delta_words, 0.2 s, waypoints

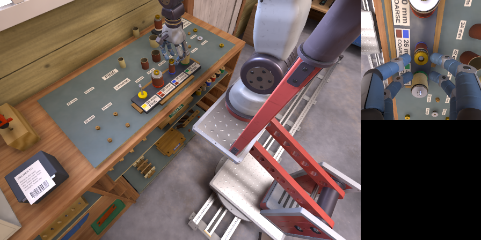R -23 510 607, 0 100 -1, -79 1 61, 31, tips 19 -24 146, 18 24 147, -18 22 146, -18 -23 146. Base. Camera 1444, 1 87 49, 100 -1 0

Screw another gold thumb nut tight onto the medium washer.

R right 7 up 18 away 5 close 1t500499500i500499500m500501500r500500500 B500500500
